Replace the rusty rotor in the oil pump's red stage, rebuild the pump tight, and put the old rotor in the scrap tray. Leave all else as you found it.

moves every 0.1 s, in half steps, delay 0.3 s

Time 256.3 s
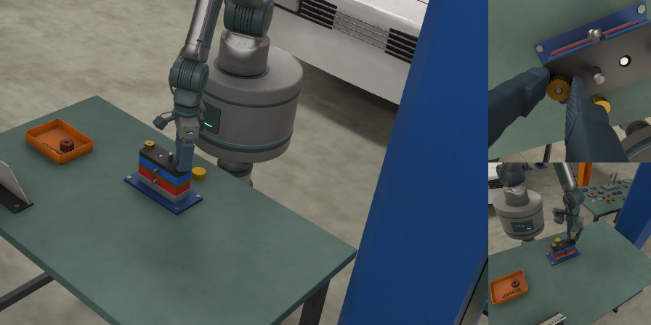C534 R491764631500600500488500599024e508624687

R508498494497620499500
R506498493497620499500
R505498491498620501500
R501498493498622501500
R498498492498622501500
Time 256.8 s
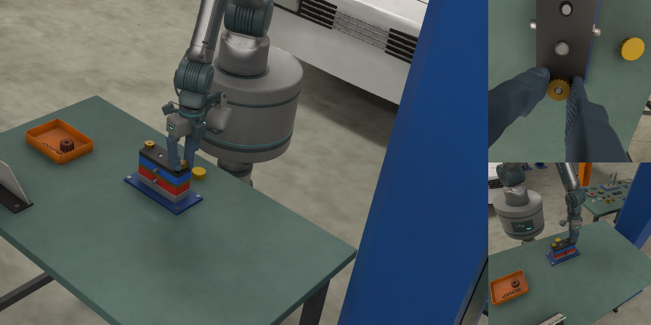C534 R494764629500600500583500555024e510624686

R497498493500620500500
R495498494500620500500
R491498495500620500500
R490498498501622502500
R489498501501622502500
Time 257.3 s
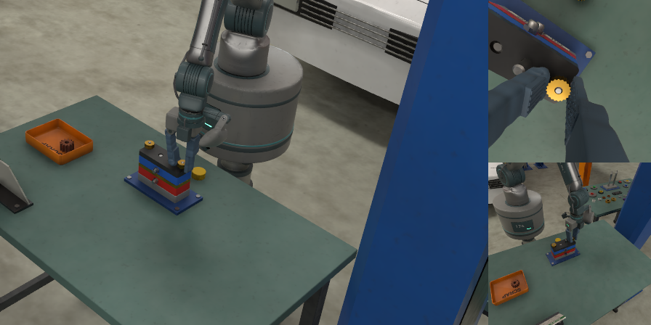C534 R494764626500600500587500450024e510625684

R490496502501620502500
R489496505501620502500
R490496507501620502500
R491496509500620500500
R492496512502620499500
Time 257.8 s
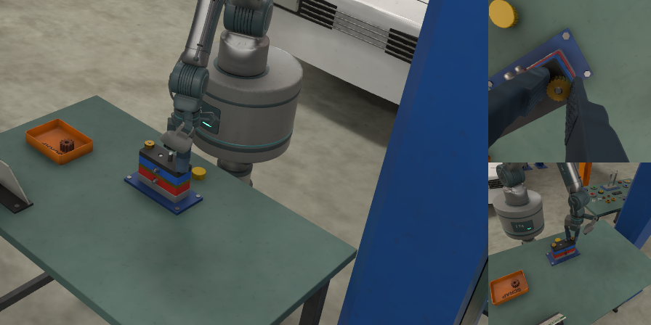C534 R491764625500600500495500400024e509626684

R495496513502622499500
R496496515502620499500
R500498513502608499500
R501498513502592499500
R502496508502560499500
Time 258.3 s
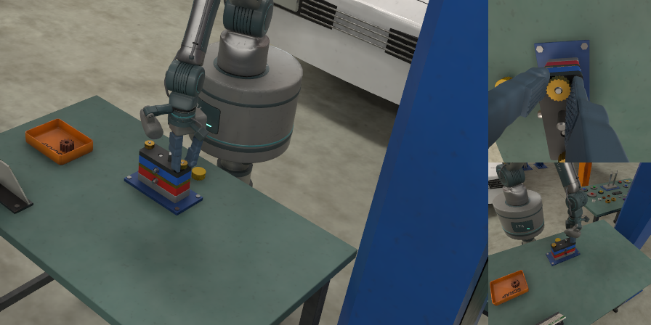C534 R488764627500600500408500460024e507626685

hold
hold
R501496502499500498500
hold
hold
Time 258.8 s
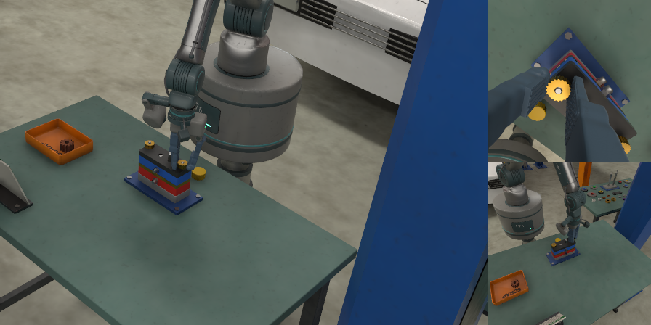C534 R488764628500600500401500515024e507626685

R501496502499500498510
R501496502499500498509
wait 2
R503498501500498500500
R500496500500472500500
R498494495500438500500
R498490492500408500500
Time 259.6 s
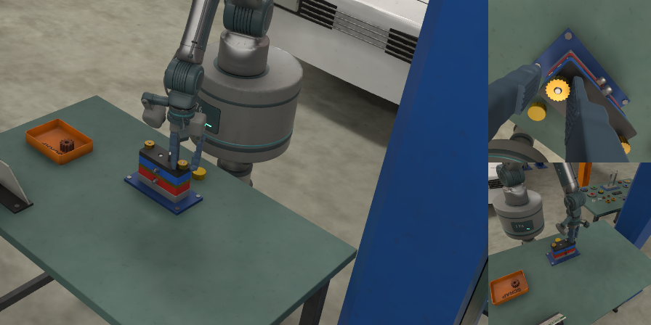C534 R488764628500600500401500515033e507626685

R502488490500390500500
R507484490499382498500
R509482491499380498500
R513480494498380501500
R516480497498380501500
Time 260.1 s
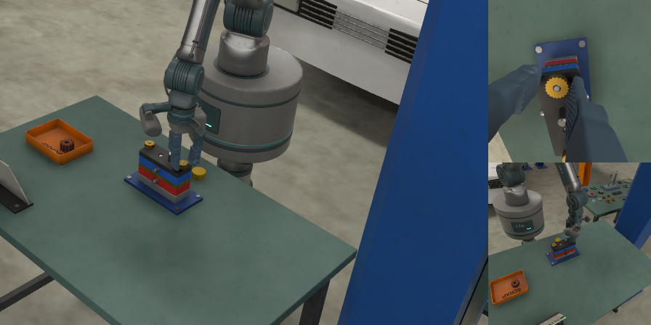C534 R488762626500600501416500447033e507626685

R516486501500380500500
R515494504500380500500
R514498507500382500500
R513496509500382500500
R512496512499380498500
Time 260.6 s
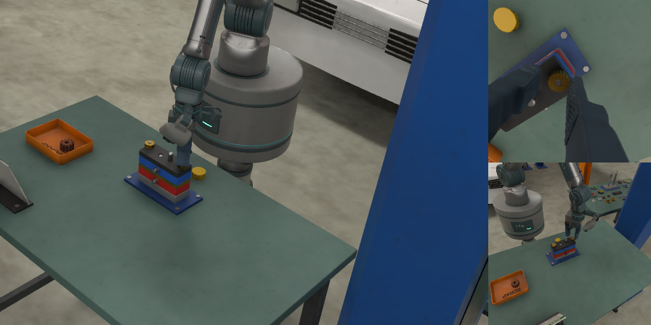C534 R491759624499600501509501400033e510624686

R508498514499380498500
R506498517500380500500
R504498518500380500500
R501502517500380500500
R497510517500380500500
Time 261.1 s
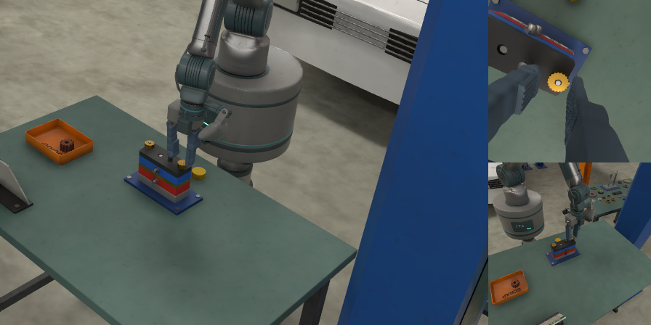C534 R494759626500600500593500463033e511623687

R494514516500380500500
R491514515500380500500
R488512512500380500500
R487510510500382500500
R485506507500382500500
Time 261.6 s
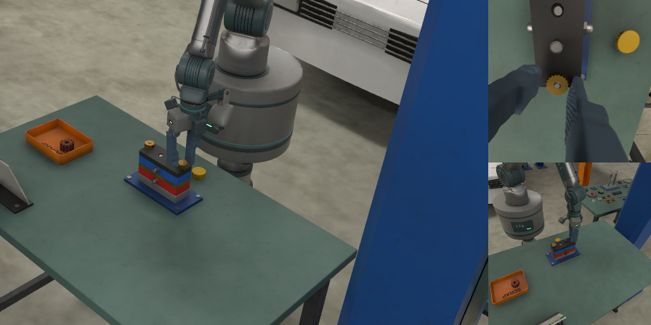C534 R494761630500600499575500566033e511622688

R486502504500380500500
R485498500498380501500
R486498498498380501500
R489498494501392502500
R492498493501408502500
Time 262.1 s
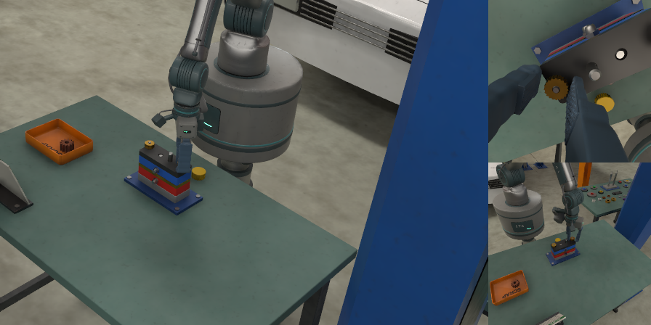C534 R490764631501600500476500597033e508624687

R498498496500442500500
R502498499498476501466
R503496501498496501500
hold
hold
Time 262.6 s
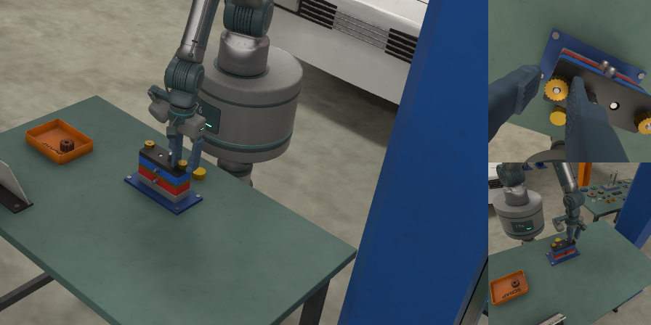C534 R488764630501600501415500552033e507625686

hold
hold
R499498503499502498500
R501498506499526498500
R503498507499558498500
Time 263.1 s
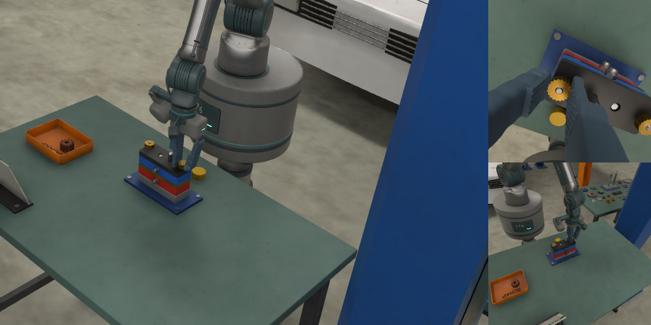C534 R489764629500600500414500552022e507625686

R506498508499586498500
R509498509499602498500
R510498508499610498500
R511498506499612498500
R511498504499612498500
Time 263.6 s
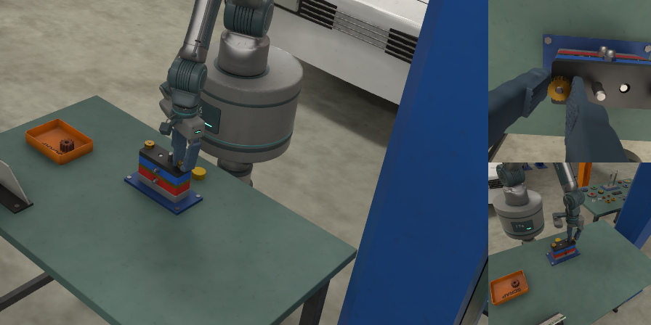C534 R489764630500600500446500584022e508625686

R512498501500612500500
R511498499498612501500
R510498498498612501500
R507498497497612499500
R506498495497612499500
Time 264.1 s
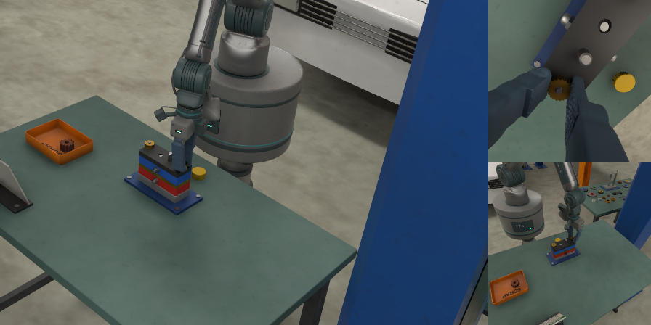C534 R492764630500600500544500590022e509624686

R504498494498612501500
R501498493500612500500
R499498494500612500500
R498498495500612500500
R495498494500612500500
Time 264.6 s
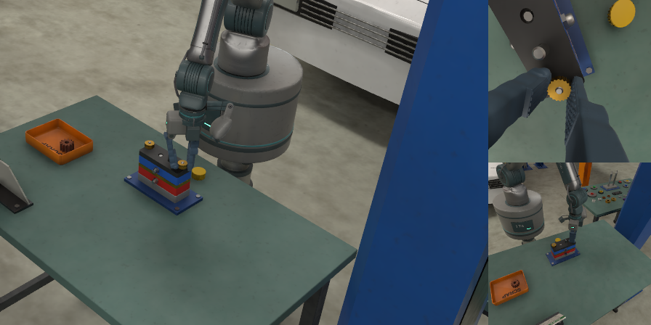C534 R494764628500600500600500509022e510625685

R493498494500610500500
R492498497501610502500
R490498498501610502500
R491498500501602502500
R492498502501586502500
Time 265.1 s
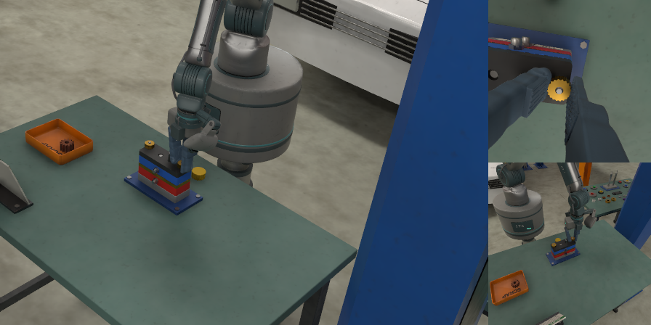C534 R492764625500600500552500414022e509626684

R495498502501566502500
R495498504500548500500
R497498503500544500500
R495498504500548500500
R495498504500552500500
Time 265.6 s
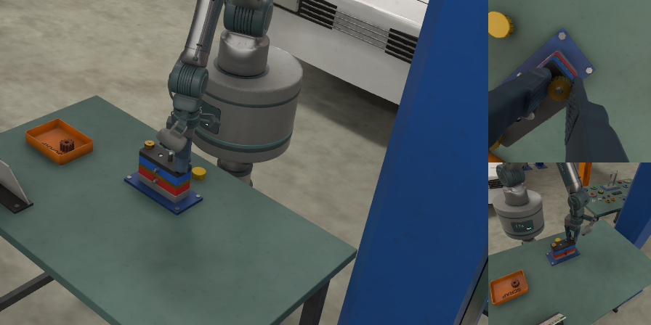C534 R490764625500600500486500401022e508626684

R495498504502552499500
R496498506503554501500
R496498506501554502500
R496498506500550500500
R496498506500544500500
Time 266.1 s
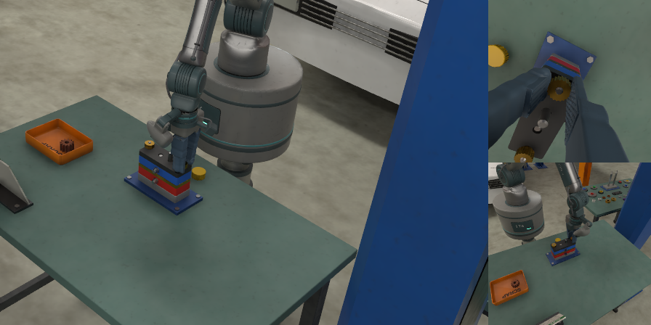C534 R489764625500600500442500418023e508627684

R498498505502530499500
hold
R502498504
hold
R502498504500502500510
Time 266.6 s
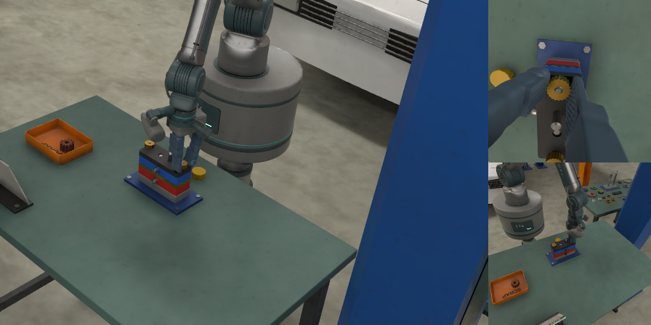C534 R488764626500600500421500438024e507626684

R502498504500502500509
hold
hold
R502496504
R501486502
R498472501
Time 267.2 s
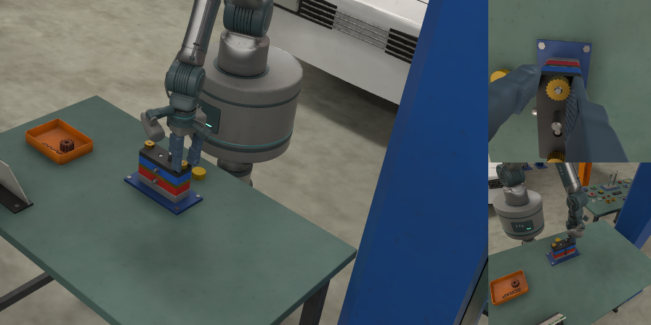C534 R488764626500600500421500439034e507626684

R498450501
R499436503499498498521
R503444512500478500500
R508466523500450500500
R515486533500420500500
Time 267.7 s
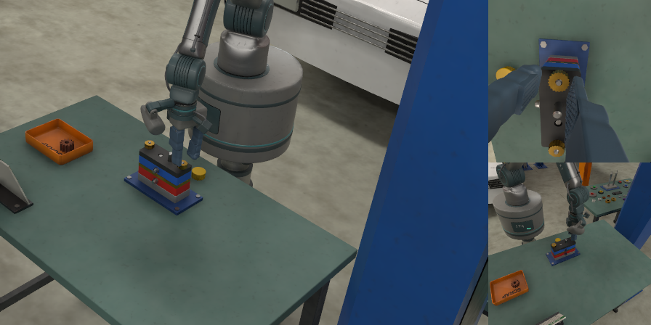C534 R488757626500600500421500439033e508624687

R520494539500400500500
R522498543500390500500
R521502545500388500500
R521506545500388500500
R521508545500386500500
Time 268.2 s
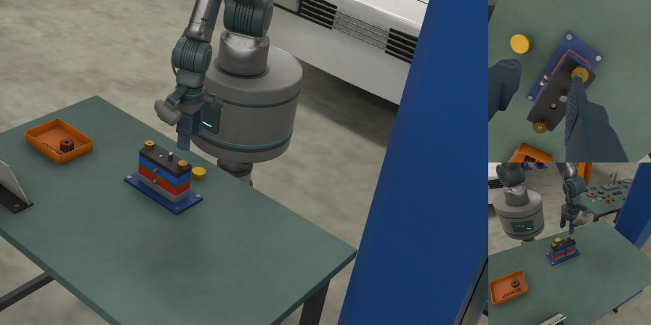C534 R492751634500600500482500402054e512617696

R521508545500386500500
R521508545502388499500
R521512545502388499500
R522516543500386500500
R523524545500386500500
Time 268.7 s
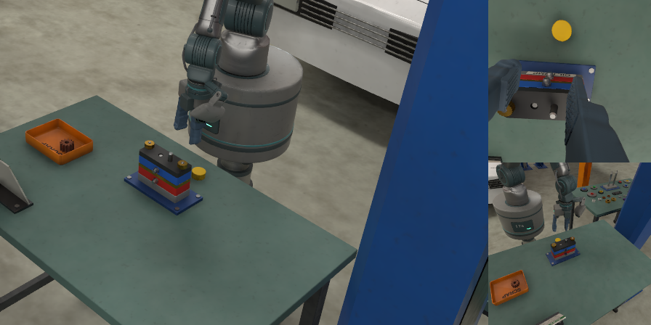C534 R497754644499600500569500427054e514614700

R521530545500388500500
R521544545502388499500
R520560544502390499500
R517580538500406500500
R513590529500430500500
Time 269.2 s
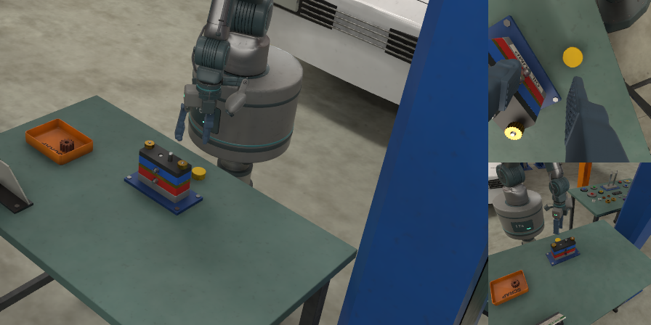C534 R503760655499600499598501522054e515613702

R508578518500460500500
R504554509500484500500
R500526504
R499506503
hold
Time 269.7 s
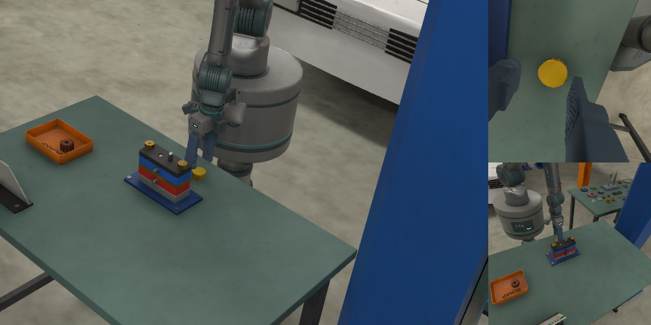C534 R506781662500600500565500576054e513623686

hold
R500506500500498500500
R499514498
R497524499499498498500
R498530501
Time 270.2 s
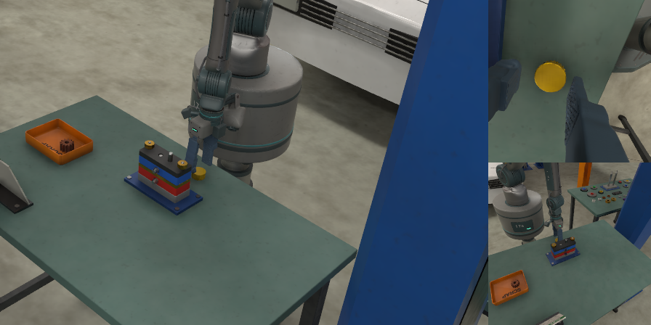C534 R506783662500600500564500577054e512626683

R499524503
R501512502
R500504500
R498504501
hold
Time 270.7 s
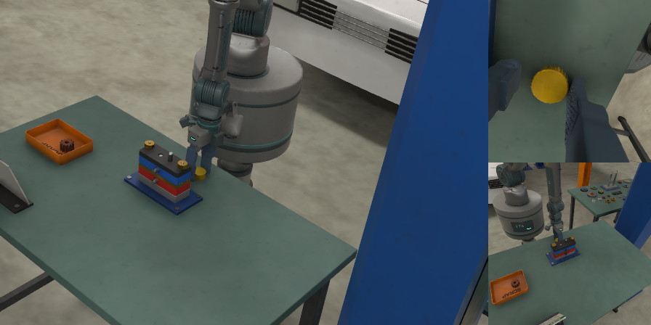C534 R506790661501600500563500577054e510631678

hold
hold
R501498502498500501460
R501498502498500501460
R501498502500500500460
R499496503500500500462
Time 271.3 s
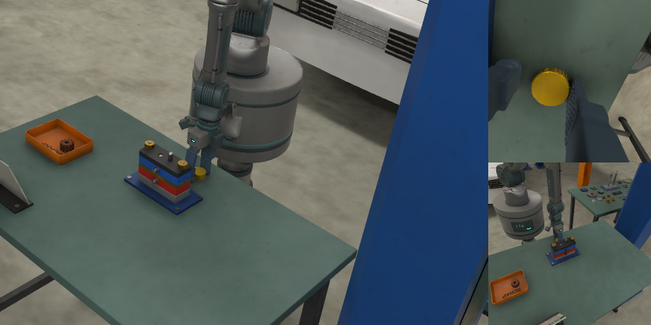C534 R505791661500600500563500577054e510633677

hold
hold
R501496502
R501484502
R501468502
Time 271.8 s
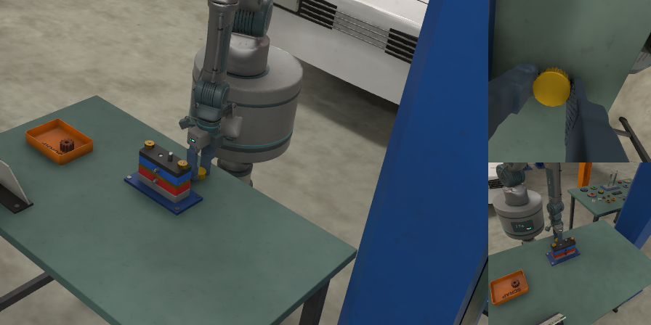C534 R505791661500600499563500577037e509632677

R498440501
R497418499
R493404494
R488402488
R478404477
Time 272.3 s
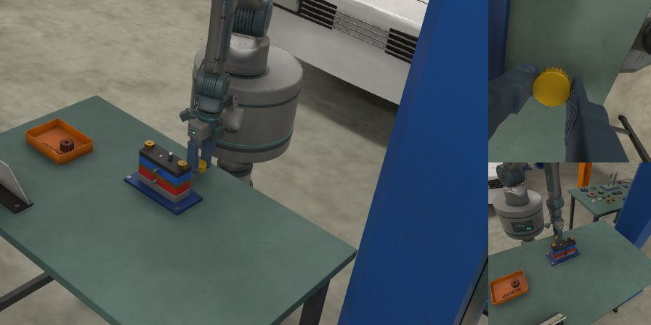C534 R505782661500600499563501578037e511627682

R470412468
R458432451
R446454439
R440476431
R441492434
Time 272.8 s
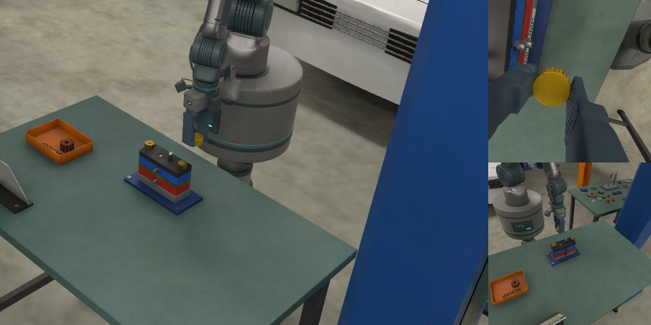C534 R500758655500600499563500577037e514613702

R459506455
R477512478
R492508493
hold
hold
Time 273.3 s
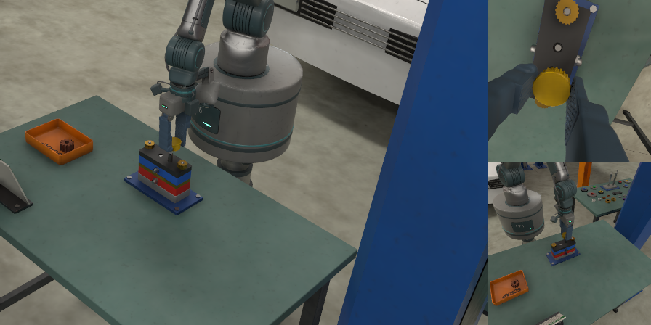C534 R486755639501600500563500577037e508617697

hold
R499502503
R499508503501502502500
R499510503
R501510502500500500500
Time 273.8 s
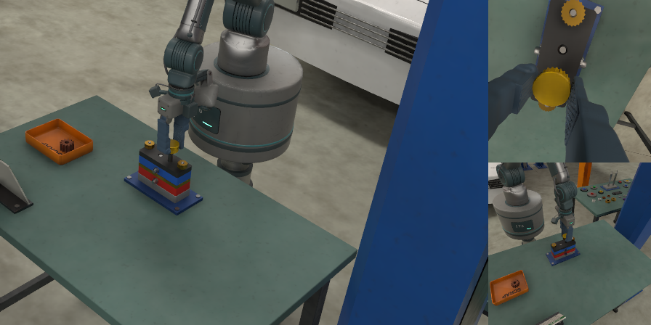C534 R486756638500600499563500577037e508618696

R502508504
R502508504
hold
hold
hold
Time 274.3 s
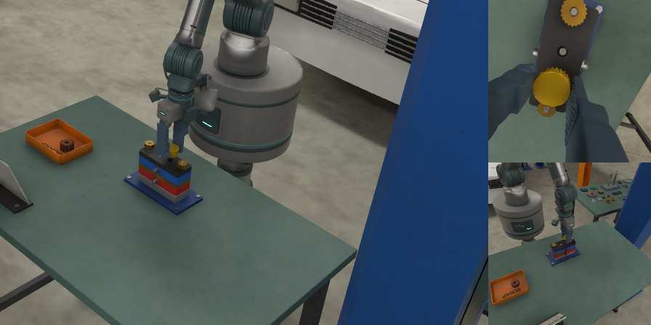C534 R486759638500600500564500577037e507619694

R499502503
R499506503
R499510503
R500512504
R500512504
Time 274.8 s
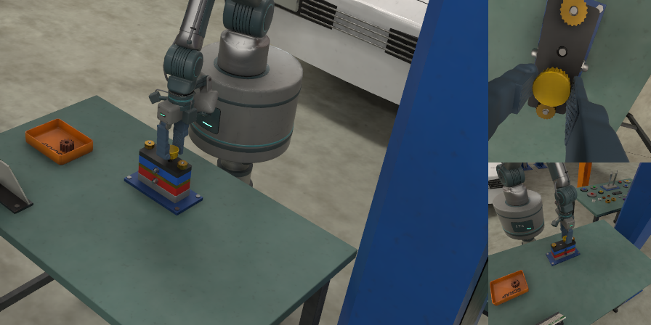C534 R486760638500600500564500577037e507620693

R500516504
R500520504
R500524504
hold
hold
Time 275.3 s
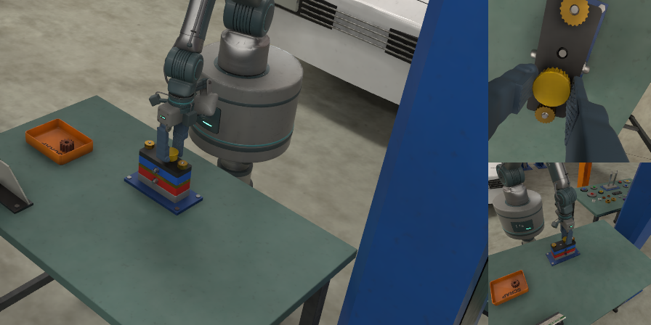C534 R486762638499600499564502577037e506621692

R500520504
hold
R500518504
R500506504
R500496504
R500492504
hold
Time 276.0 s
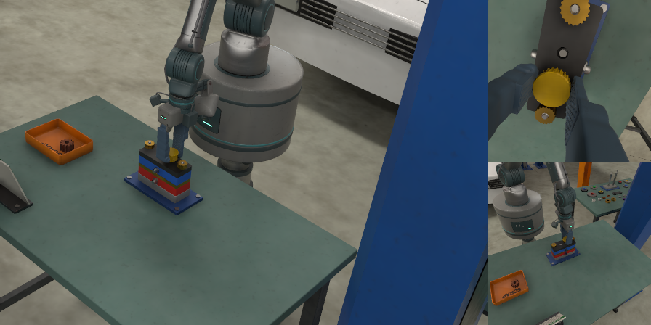C534 R486763638498600498564503577036e506621691

hold
R502496504498500501500
hold
hold
hold
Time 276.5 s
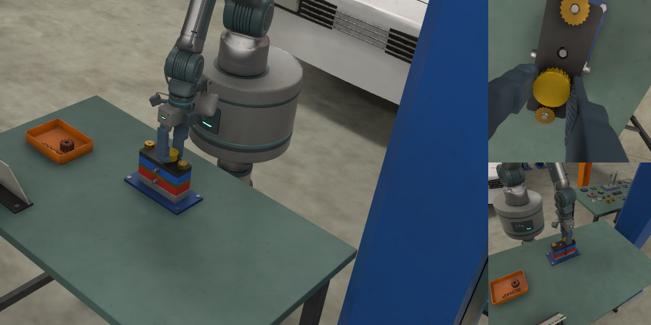C534 R486762638498600498564503577036e507621692

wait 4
R502498504500500500517
hold
R501496502
hold
R499494503
R501486506502500499500
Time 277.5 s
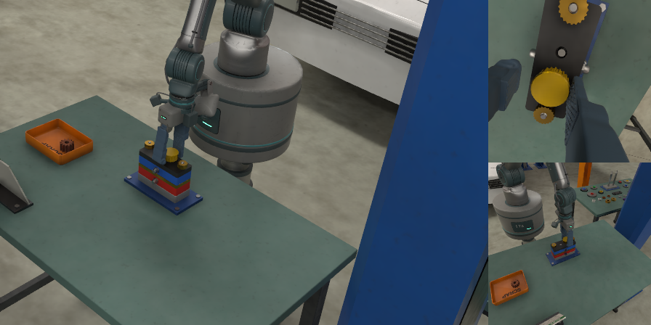C534 R486762638498600498564503577054e507621692

R502470508503500497500
R502448505
R502428504502500499516
R502418504
R501422502
